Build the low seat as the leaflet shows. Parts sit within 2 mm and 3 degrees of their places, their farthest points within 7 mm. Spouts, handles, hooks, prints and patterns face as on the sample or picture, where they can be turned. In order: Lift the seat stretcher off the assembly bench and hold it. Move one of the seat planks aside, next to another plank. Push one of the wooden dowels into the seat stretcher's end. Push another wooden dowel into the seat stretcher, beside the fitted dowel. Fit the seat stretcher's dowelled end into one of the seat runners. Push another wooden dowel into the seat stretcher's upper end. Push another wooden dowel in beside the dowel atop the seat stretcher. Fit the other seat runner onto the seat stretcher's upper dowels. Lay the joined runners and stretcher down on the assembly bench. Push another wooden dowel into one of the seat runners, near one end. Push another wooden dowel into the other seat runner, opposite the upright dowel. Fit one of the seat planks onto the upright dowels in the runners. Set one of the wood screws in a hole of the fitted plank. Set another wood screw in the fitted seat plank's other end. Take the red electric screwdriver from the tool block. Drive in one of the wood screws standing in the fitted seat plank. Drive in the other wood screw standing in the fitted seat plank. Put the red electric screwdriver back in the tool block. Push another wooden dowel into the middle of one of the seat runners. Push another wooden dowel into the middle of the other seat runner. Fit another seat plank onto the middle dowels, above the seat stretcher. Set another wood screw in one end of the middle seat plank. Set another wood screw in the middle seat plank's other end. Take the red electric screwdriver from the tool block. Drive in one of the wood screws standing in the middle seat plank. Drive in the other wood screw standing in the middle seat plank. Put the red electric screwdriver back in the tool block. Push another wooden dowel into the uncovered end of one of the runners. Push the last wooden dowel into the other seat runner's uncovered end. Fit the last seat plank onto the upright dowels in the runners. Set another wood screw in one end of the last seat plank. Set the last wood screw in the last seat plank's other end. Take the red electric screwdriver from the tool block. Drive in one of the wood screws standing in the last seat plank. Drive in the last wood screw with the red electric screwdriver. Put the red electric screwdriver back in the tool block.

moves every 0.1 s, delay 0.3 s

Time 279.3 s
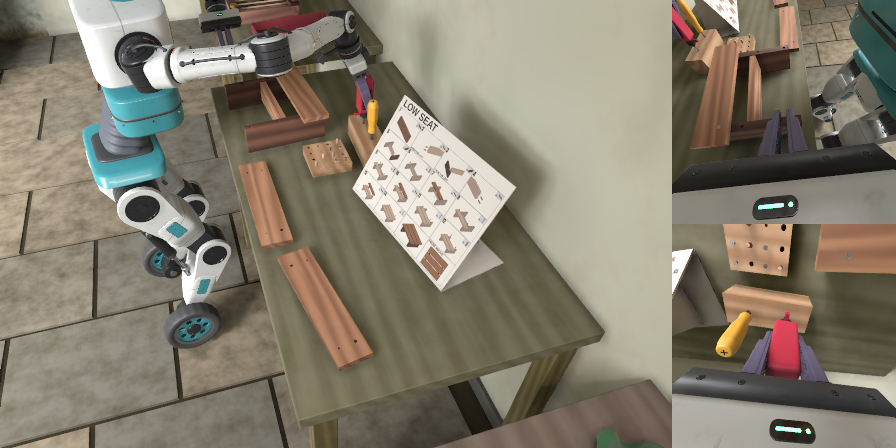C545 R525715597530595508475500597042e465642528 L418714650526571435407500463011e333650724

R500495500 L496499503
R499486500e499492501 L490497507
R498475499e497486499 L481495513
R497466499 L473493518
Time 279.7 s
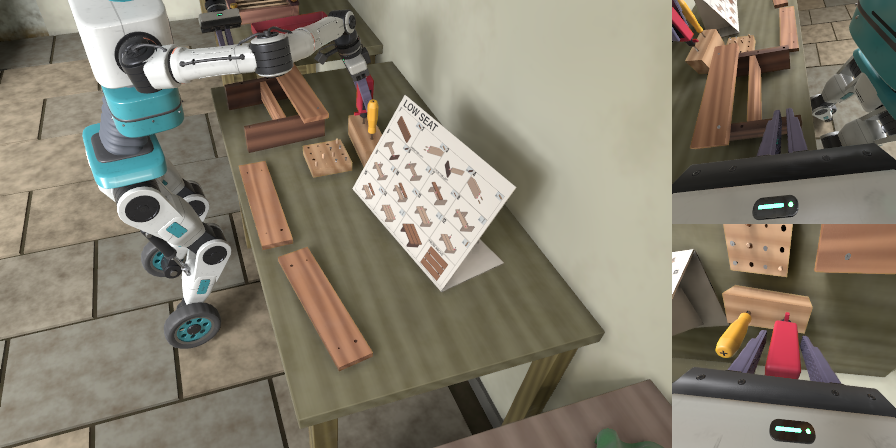C545 R524716597530595508475500597064e465642528 L418714650526571435407500463011e333650724

R496461499 L468492521
R496459499 L467492522
R493462494499502502500 L472493519
R488468485499505504500 L481495512
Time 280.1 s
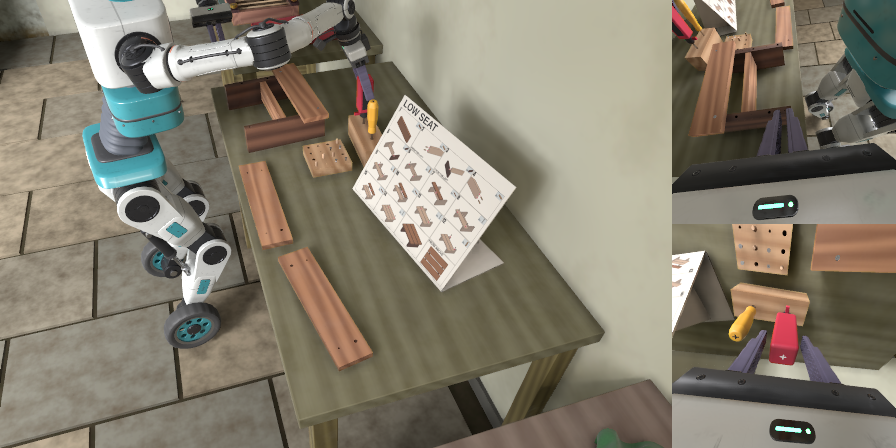C545 R523703596530595508475500597064e464637527 L408711657527571435407501463011e321652723

R483483476499508507460 L490498506
R478503468499511510460 L496499502
R478521468499511510460 L499500501
R483533476499508508500e498510481
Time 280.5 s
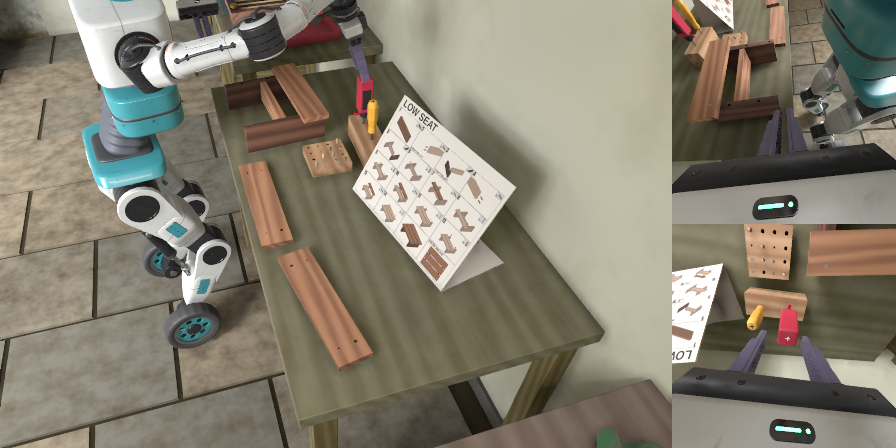C545 R519688592526596506480500598064e462630525 L398709664527571435407501463011e306657718

R487540483499506507467
R488544485500506506500
R488545484500506505500
R488545483500505505500
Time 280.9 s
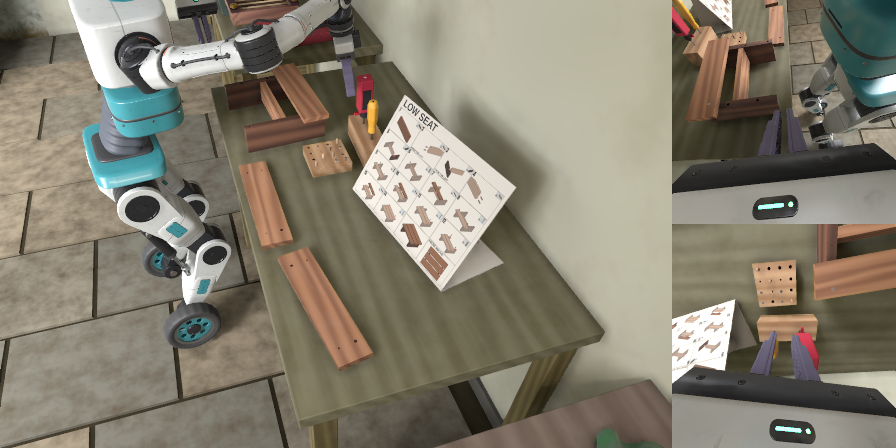C545 R511698580514599502494499600024e460633516 L397708664526571435407500463011e305657718

R488545484499505505500
R488546484499506505500e500515493
R491539486500505505500e499513493
R493526490500503503500e499508495
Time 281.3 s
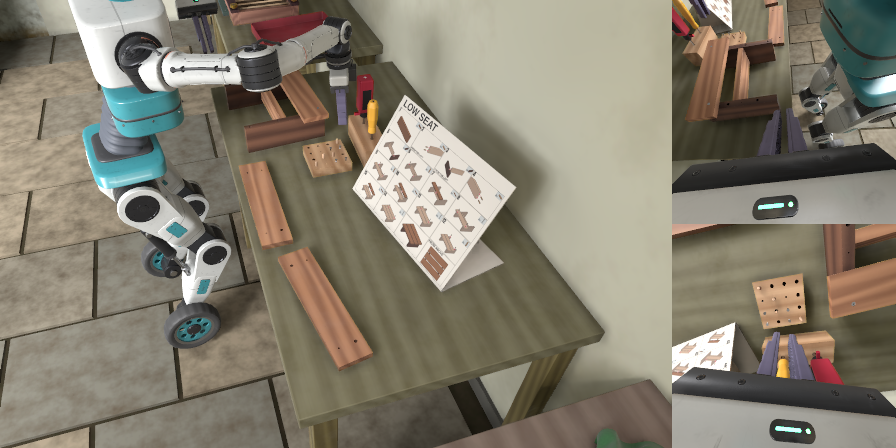C545 R506716574507600501502499600016e460641510 L397709664526571435407500463011e305657718

R496514495500502501500e500505498
hold
hold
R500500500
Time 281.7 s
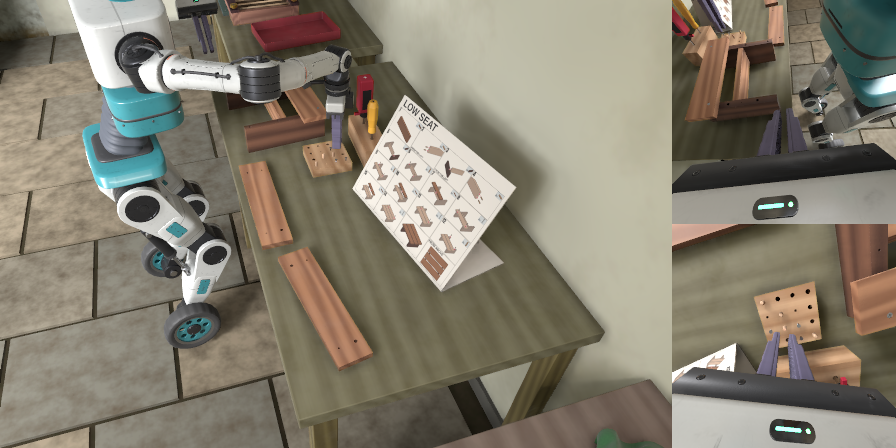C545 R502733567500600500509500600016e460646508 L397709664526571435407500463011e305657718

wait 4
R498503500
R497507501500500501500
R495511501
R495512501
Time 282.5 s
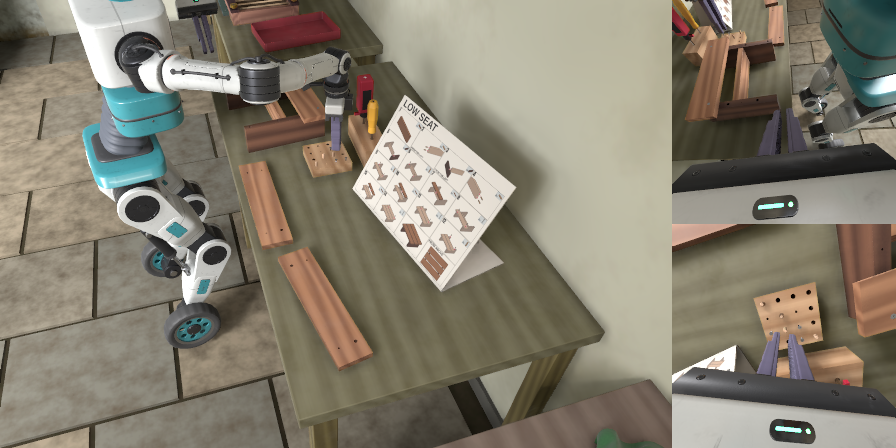C545 R501733567500600500510500599016e460647507 L397709664526571435407500463011e305657718

R497512500
R499511500
R500507500
R500502500
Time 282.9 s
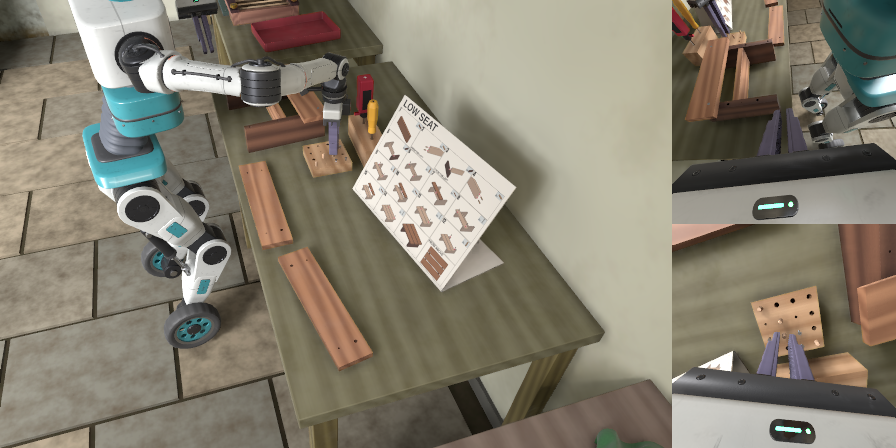C545 R499738568500600500510500599016e460648508 L397709664526571435407500463011e305657718

hold
R500499500500500500484
hold
hold
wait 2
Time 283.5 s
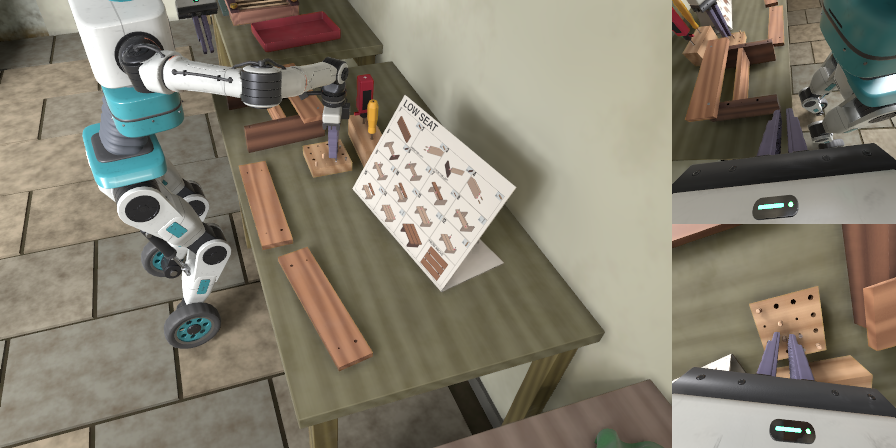C545 R499741568500600500510500599016e461650508 L397709664526571435407500463011e305657718

hold
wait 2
R500493500
R499484502
R496474507
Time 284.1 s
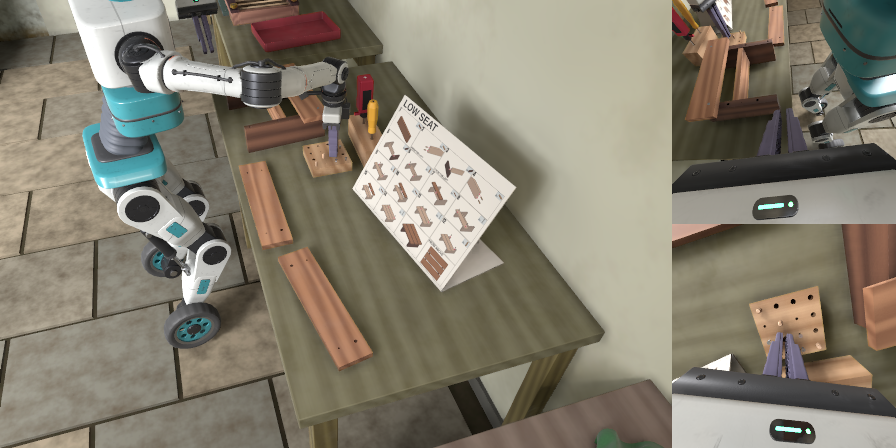C545 R499741568500600500510500599006e461650508 L397709664526571435407500463011e305657718

R491469514
R485467525
R481468532e504482518
R479470534
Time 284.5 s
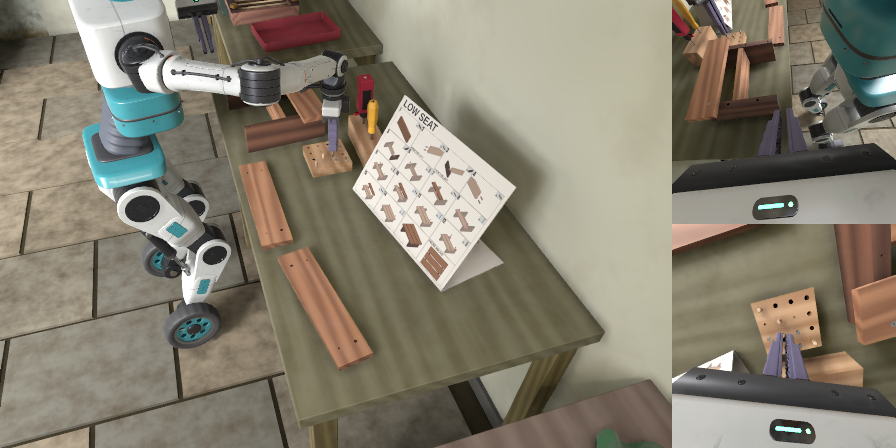C545 R499734569500600500510500599006e460647507 L397709664526571435407500463011e305657718

R479472535
R477477539
R474483542
R474491544e504490534
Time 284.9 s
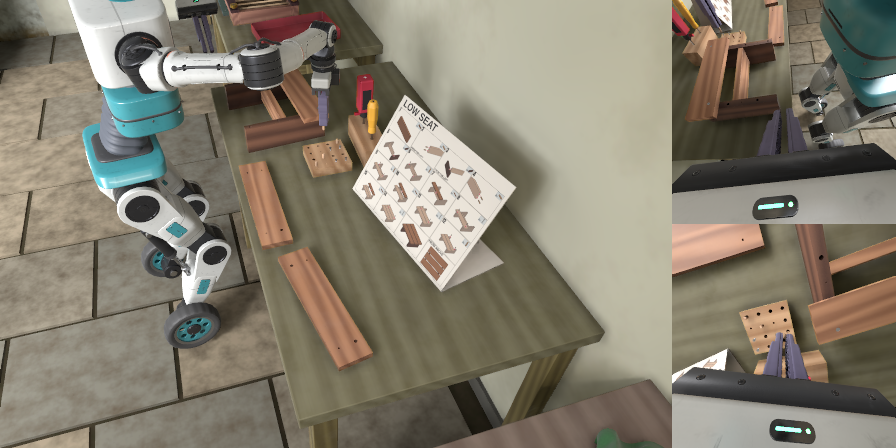C545 R491720582500600500510500599006e461640514 L397709664526571435407500463011e305657718

R474497543e503492536
R474500543e502495537
R473501544e500496539
R473501545
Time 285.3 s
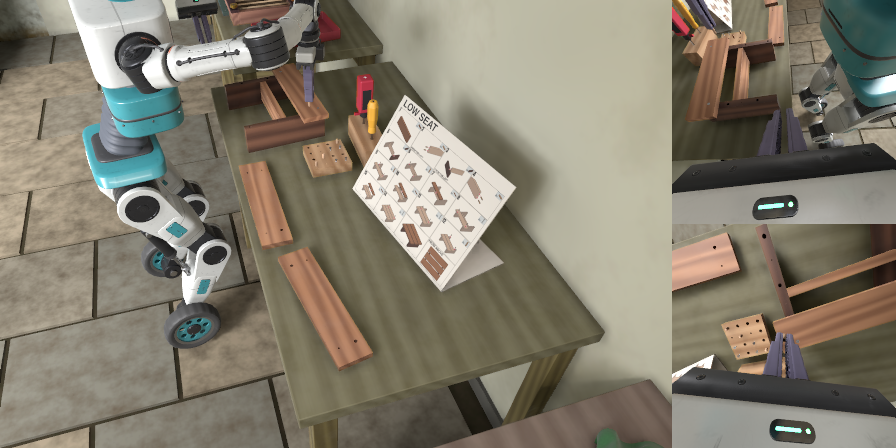C545 R480712600500600499510501599006e463635527 L397709664526571435407500463011e305657718

R474501545
R473501544
R473500544
R474500543
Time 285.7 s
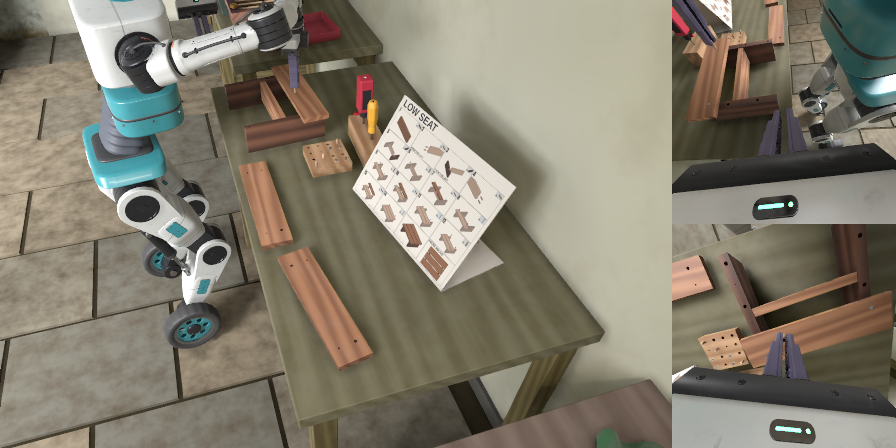C545 R468712619500600499510501599006e463633545 L397709664526571435407500463011e305657718

R475501542
R474504543
R475508542e480506540
R482511530
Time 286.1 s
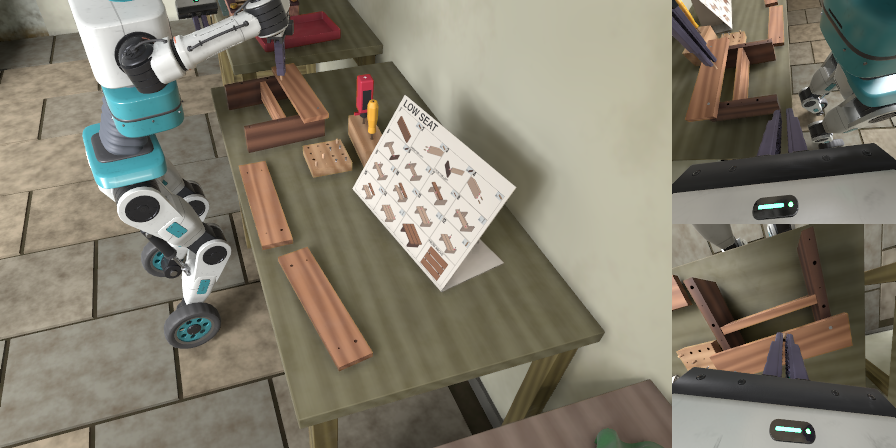C545 R458712636499600499510501599006e459634564 L397709664526571435407500463011e305657718

R490511517
R497507506
hold
R500500500
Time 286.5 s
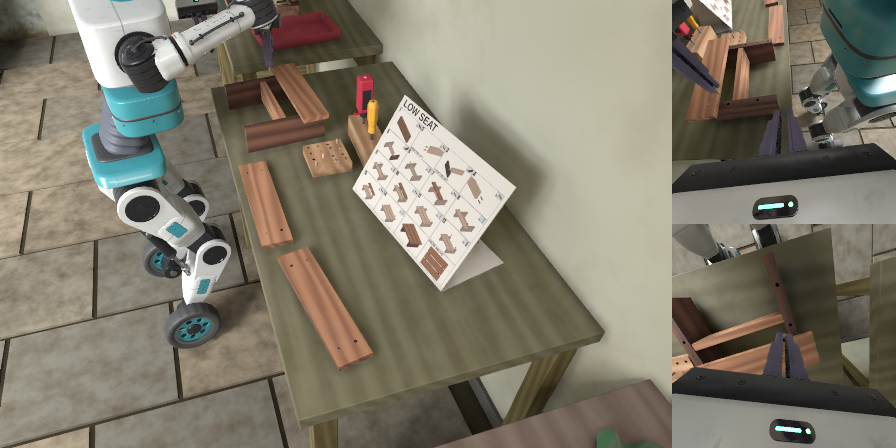C545 R446716655500600499510501599006e452637581 L397709664526571435407500463011e305657718

hold
R500500500
hold
hold
hold
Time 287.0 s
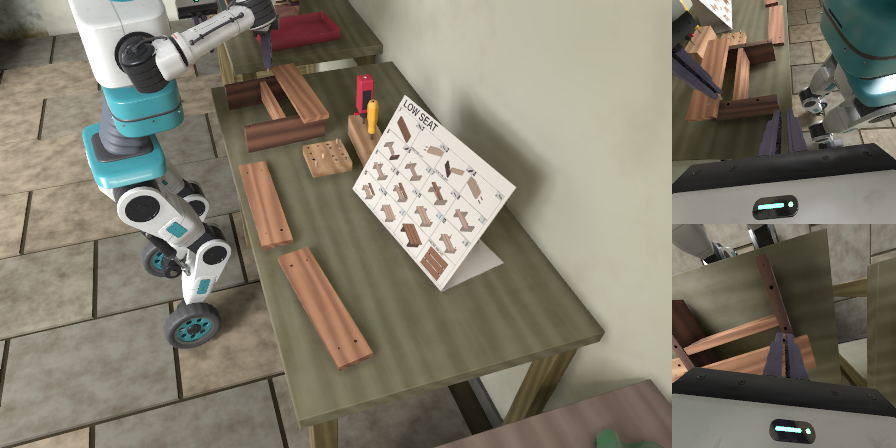C545 R445717657500600500510500599006e451639583 L397709664526571435407500463011e305657718

R497508501
R494515502
R495514502
R498509500
R499507500
R500506500
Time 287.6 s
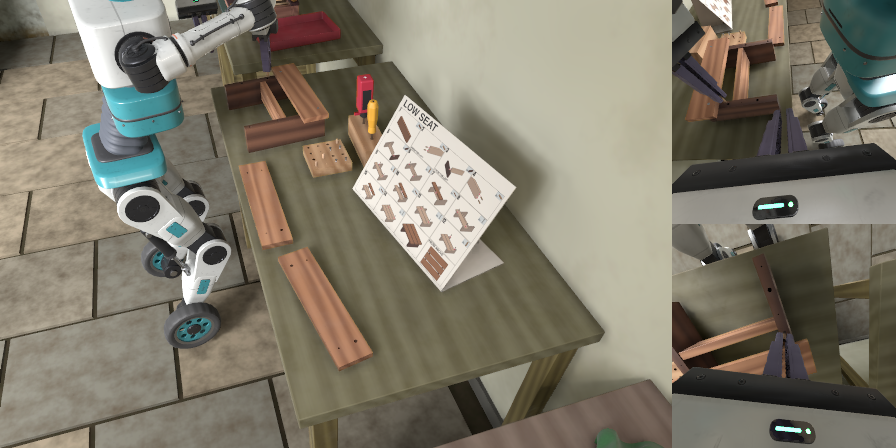C545 R444721657500600500510500599006e451640583 L397709664526571435407500463011e305657718

R500504500
hold
hold
R500506500
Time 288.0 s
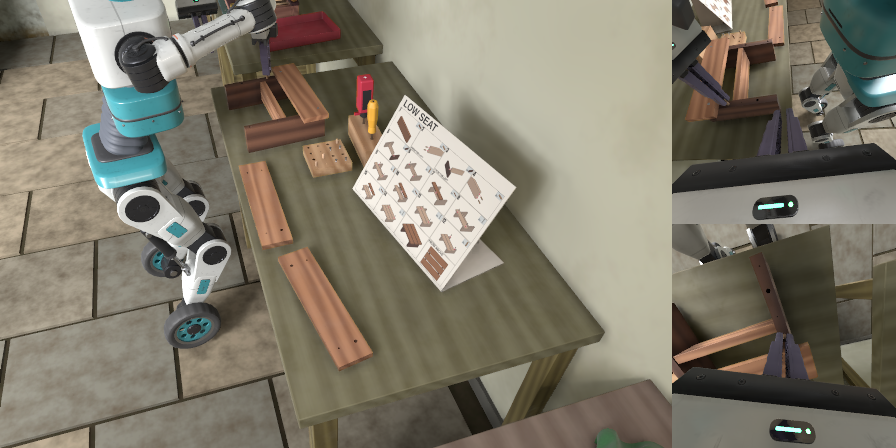C545 R444724657500600500510500599006e451642584 L397709664526571435407500463011e305657718

R500510500
R500512499
R500514499
R500516499
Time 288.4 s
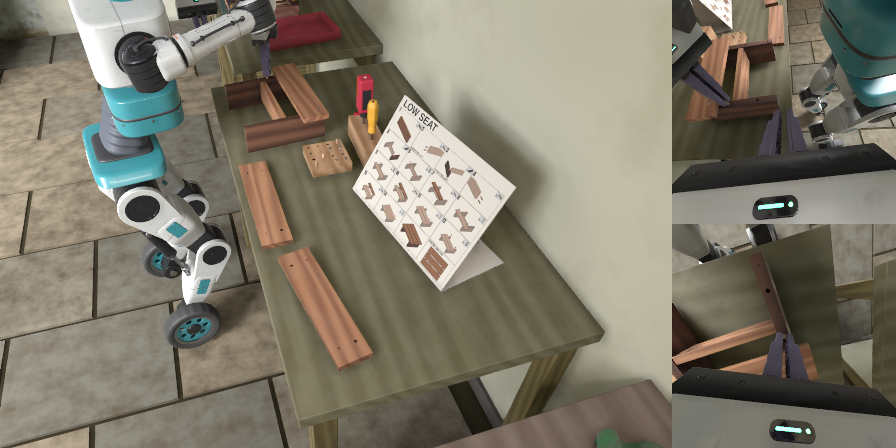C545 R444725657500600500510500599006e451642584 L397709664526571435407500463011e305657718

R500516499
R500513499
hold
hold
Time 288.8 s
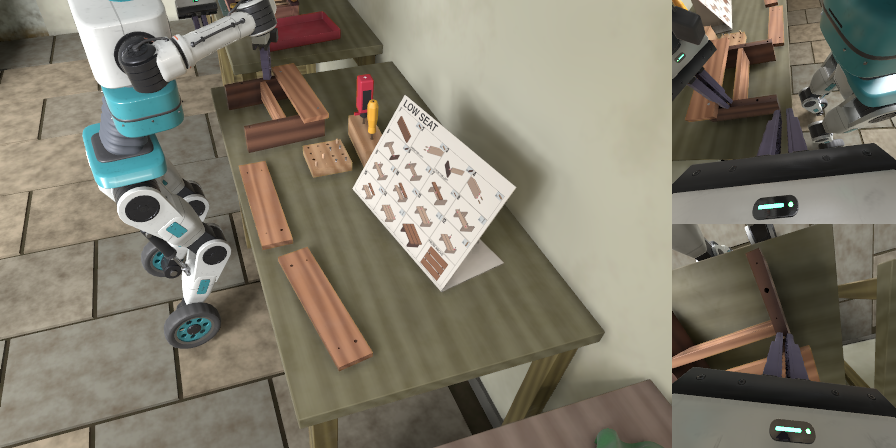C545 R444728657500600500510500599006e451644584 L397708664526571435407501463011e305657718

R500506499
R500501499500500500510
R500500499
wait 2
R500498500
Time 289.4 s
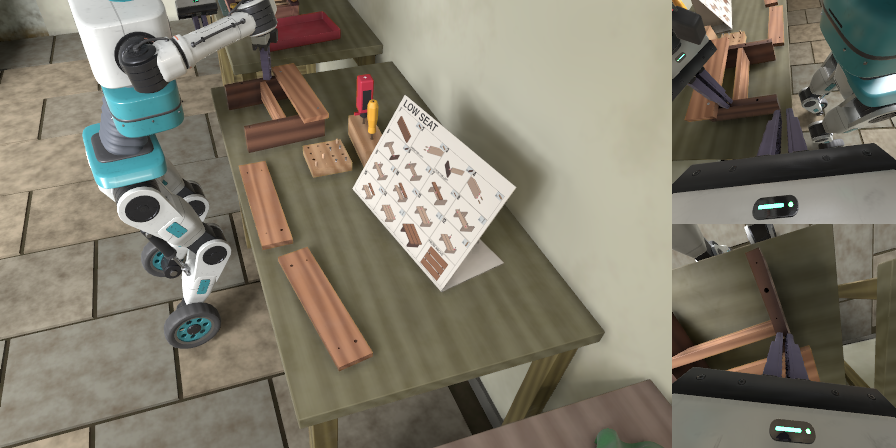C545 R444728657500600501510500599006e451644584 L397709664526571435407500463011e305657718

R500491500
R501483498
R507482488500501500500
R514485475499503500500
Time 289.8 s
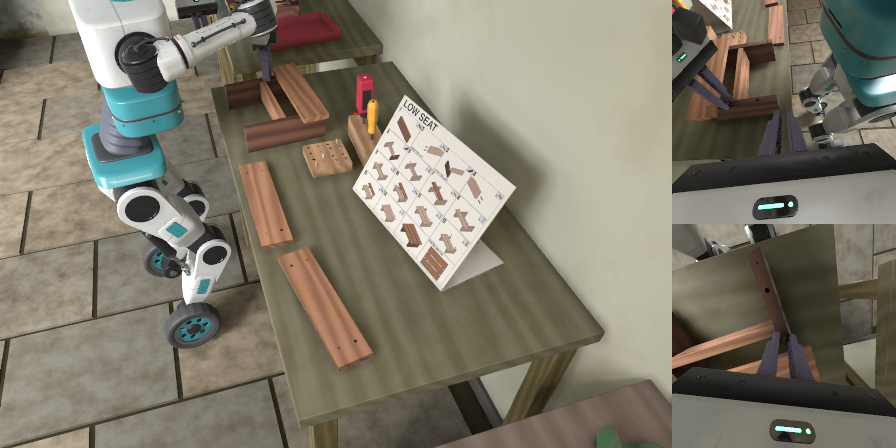C545 R444728657500600500510500599016e451644584 L397708664526571435407500463011e305657718

R519491465500504501500
R522496459500505501500e518489460
R524498456499506500500
R524498456499505500500
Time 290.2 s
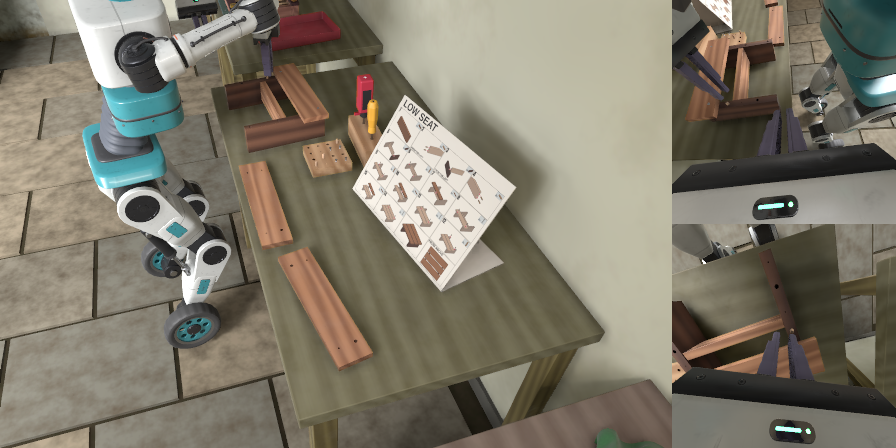C545 R446722654500600500511500599016e454639578 L397709664526571435407500463011e305657718

R524498457500505500500
R524499457499505500500
R524499456499505500500
R524498457499505500500
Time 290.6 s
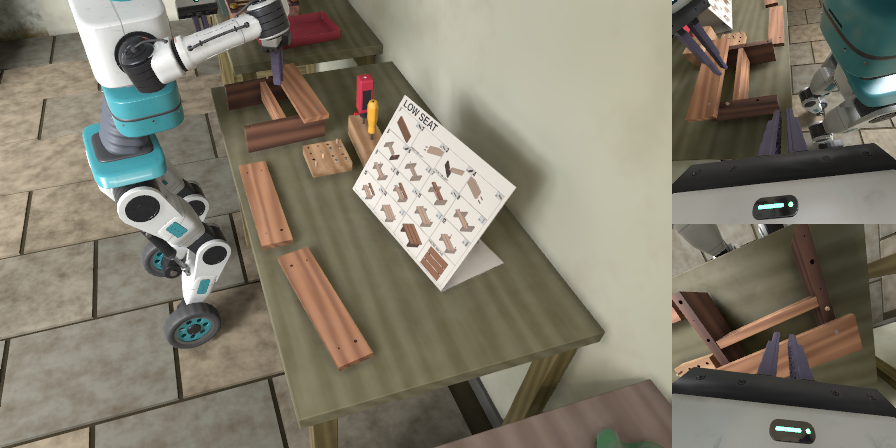C545 R455720635500600500519500598016e461636559 L397708664526571435407500463011e305657718

R524498457499506500500e500497460
R524498457499506500500e497497459
R523498457500505500500e496501461
R523499457499505500500e495503463
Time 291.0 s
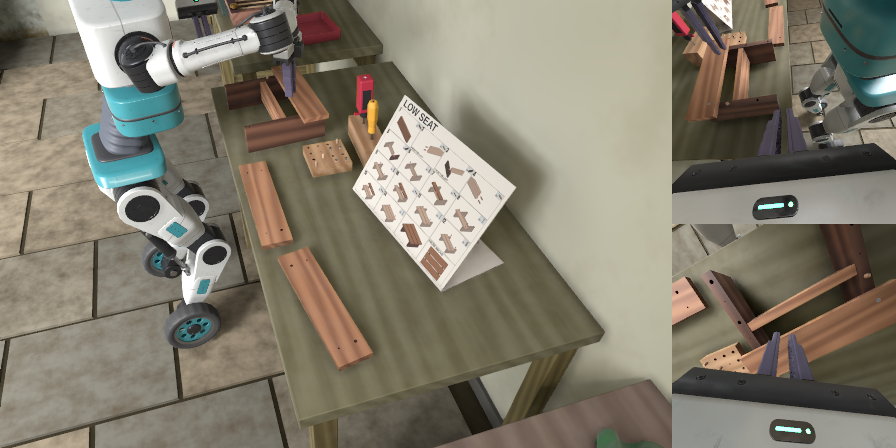C545 R467719614500600501528500596016e464635540 L397709664526571435407500463011e305657718

R524504457499505500500e494506465
R524510456499505500500e493509466
R522517459500505500500e493511471
R520522463500505500500
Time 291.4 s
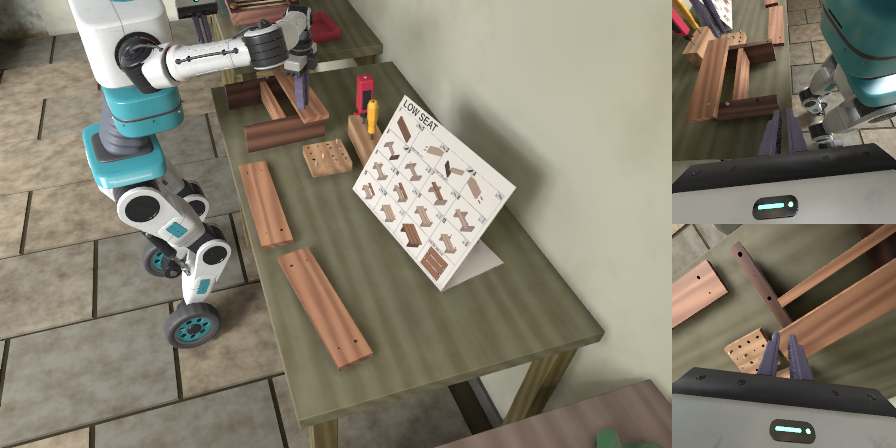C545 R476718597500600501535499594016e463636522 L397708664526571435407500463011e305657718

R520524465499505500500
R519524465499504500500
R514519473500503499500
R509512483500502499500
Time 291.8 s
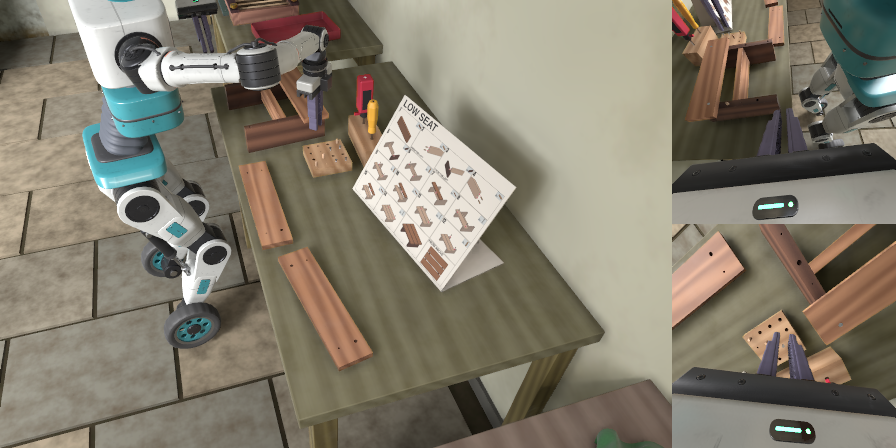C545 R486724579499600501542500591016e459640509 L397709664526571435407500463011e305657718

R505505493
hold
hold
hold
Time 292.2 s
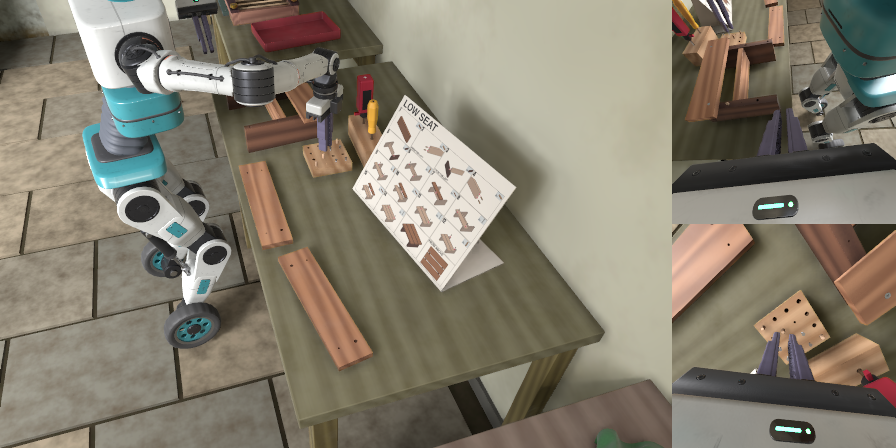C545 R494733565500600501547500588016e457645502 L397708664526571435407500463011e305657718

hold
R498503501
R496507502
R495511502
R495512503
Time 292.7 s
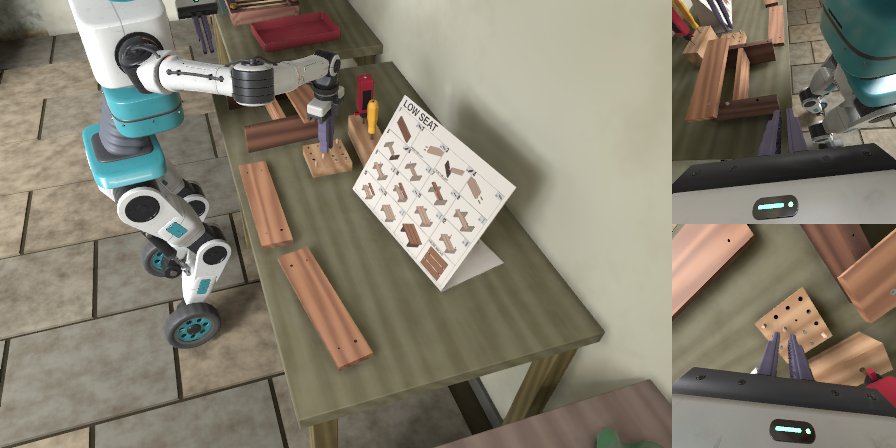C545 R494734565500600500547500588016e457645502 L397709664526571435407500463011e305657718

R497512502
R499511500
R500507500
hold
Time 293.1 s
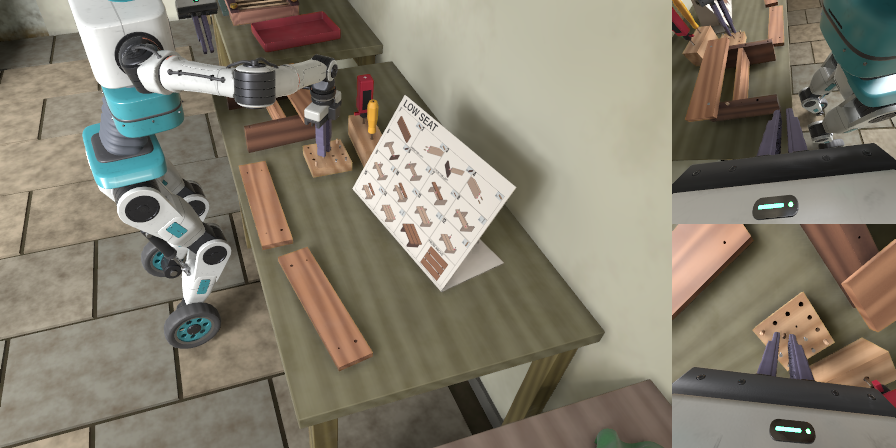C545 R492738566500600500547500588016e458647503 L397709664526571435407500463011e305657718

hold
R500500500500500500484
hold
hold
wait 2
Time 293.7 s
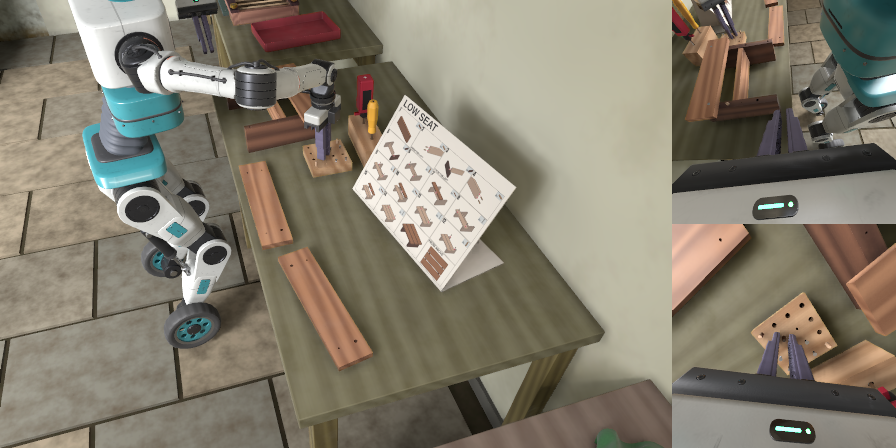C545 R492741566500600500547500588016e458648503 L397709664526571435407500463011e305657718

hold
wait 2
R500492500
R499483501e498490499
R492476507
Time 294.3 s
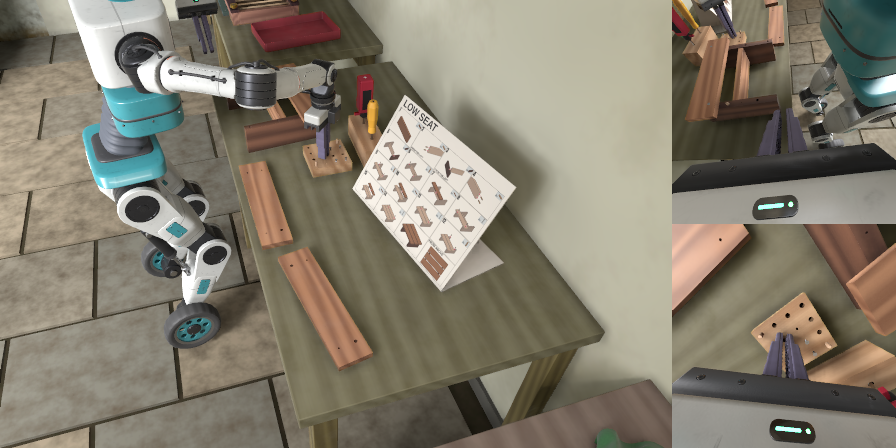C545 R492741566500600500547500588006e458648503 L397709664526571435407500463011e305657718

R483473514
R473475522
R466478529
R463480532
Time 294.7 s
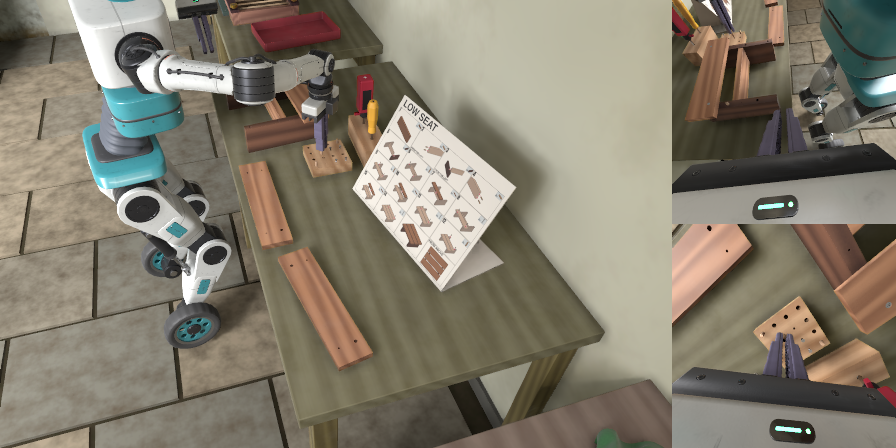C545 R491734567500600500547500588006e457645503 L397709664526571435407500463011e305657718

R462481532
R463482530e505484522
R466485527
R473491523
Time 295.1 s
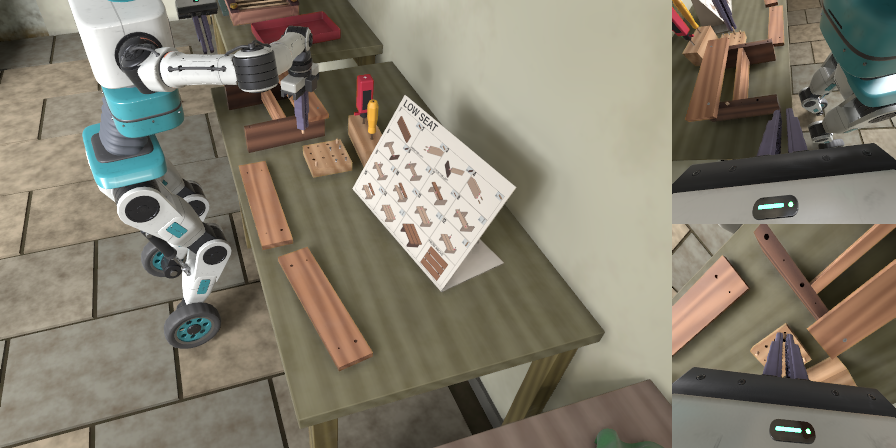C545 R475723580501600500547500588006e459640508 L397709664526571435407500463011e305657718

R480498517
R489500509
hold
hold
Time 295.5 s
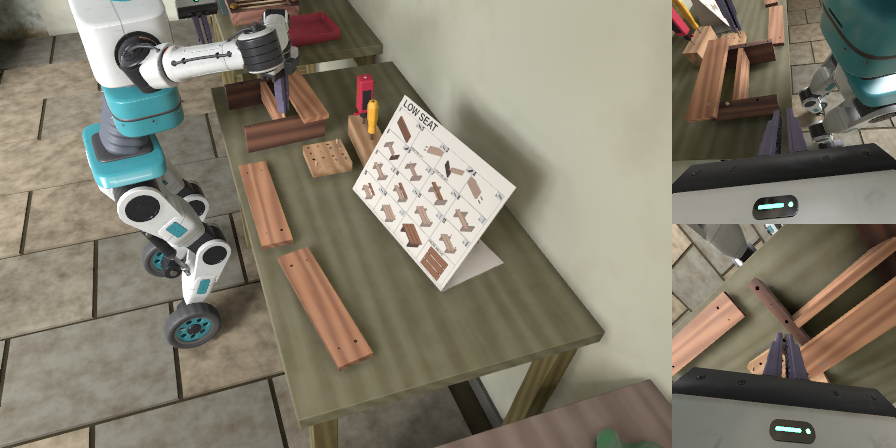C545 R461718591500600500547500588006e461634517 L397709664526571435407500463011e305657718

hold
hold
hold
R497508502
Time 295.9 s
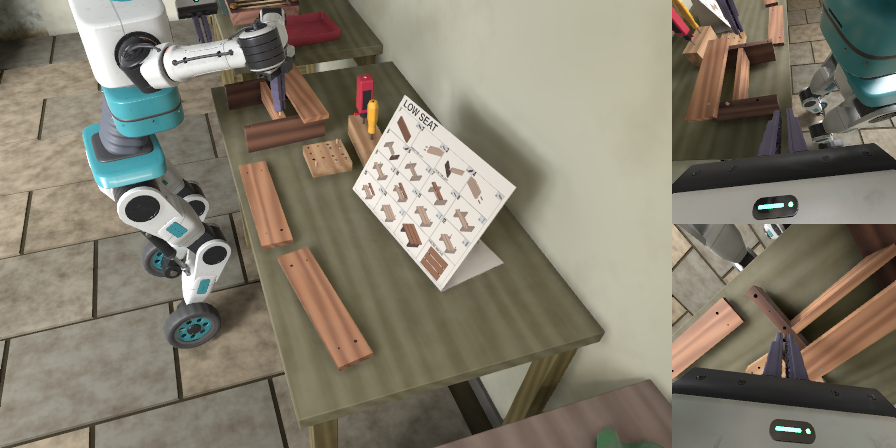C545 R460718593500600500547500588006e461633519 L397709664526571435407500463011e305657718

R494515503
R495514502
R498509501
R499507501
R500506500
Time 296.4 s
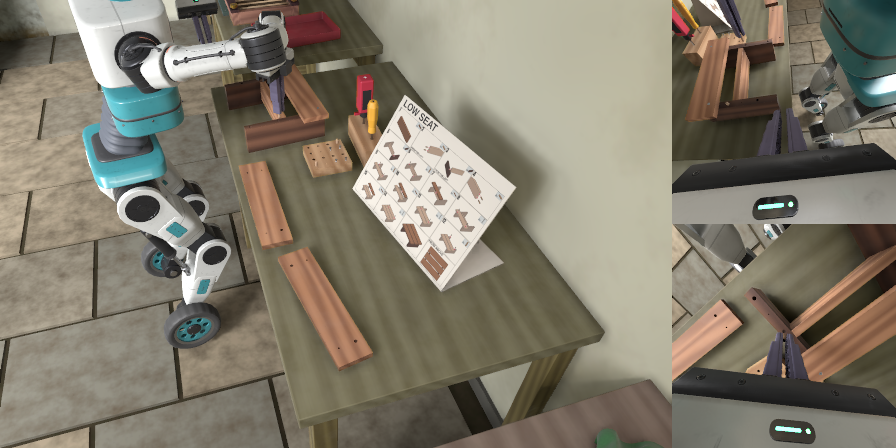C545 R458721593500600500547500588006e462635521 L397709664526571435407500463011e305657718

hold
hold
R500506500
R500510500
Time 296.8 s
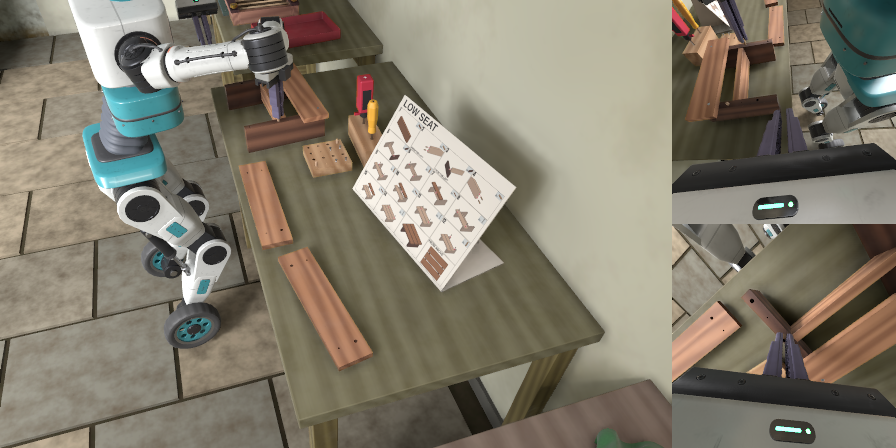C545 R458724594500600500547500588006e463636521 L397709664526571435407500463011e305657718

R500513500
R500514500e501502504
R500515500
R500515500
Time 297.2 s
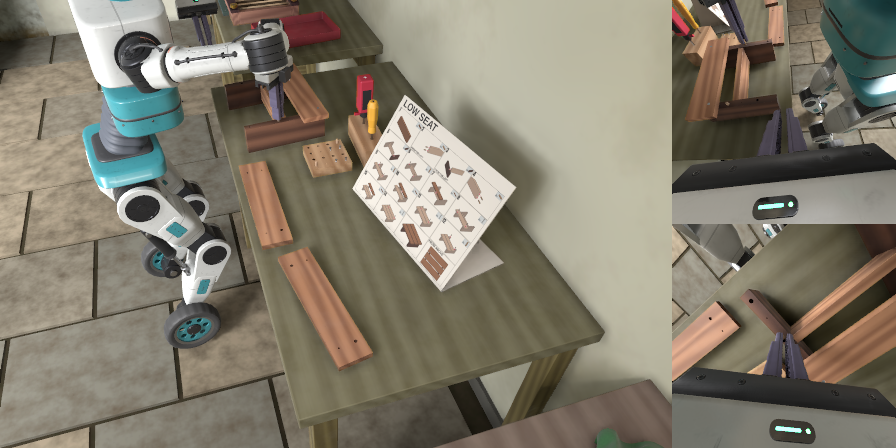C545 R458726594500600500547500588006e463637522 L397708664526571435407500463011e305657718

R500514500
hold
hold
R500507500
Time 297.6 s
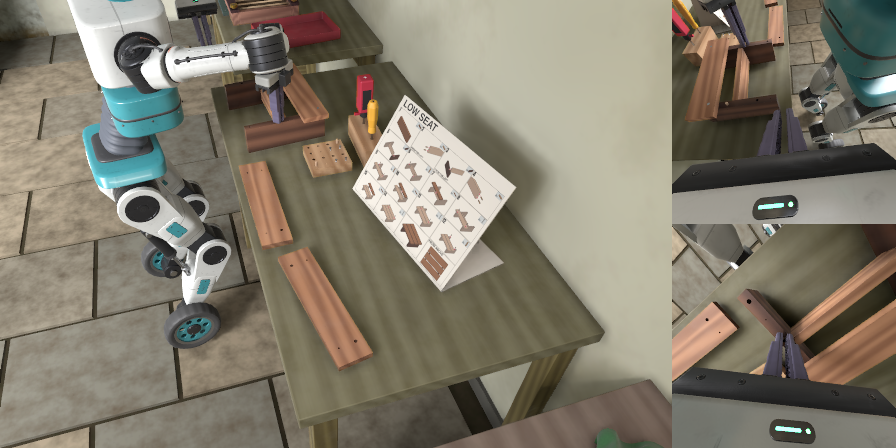C545 R458729594500600500547500588006e463637523 L397708664526571435407501463011e305657718

R500501500500500500510
R500500500
hold
hold
